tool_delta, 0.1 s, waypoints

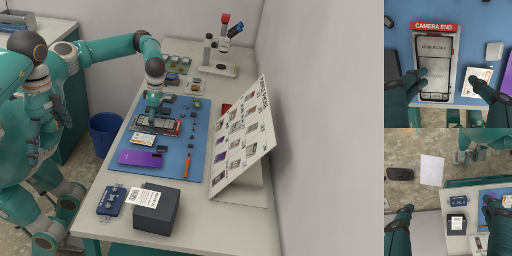R -301 507 578, 0 100 0, 15 0 99, 126, tips 0 -75 146, 12 74 147, -12 74 147. L -83 725 980, 0 100 1, -11 1 -99, 77, tips 0 48 145, 12 -46 147, -12 -47 146. Base. Camera 782, 5 60 79, 100 -9 0

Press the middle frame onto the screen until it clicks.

R500500500 L500517508500499500501t500500500i500499500m500500500
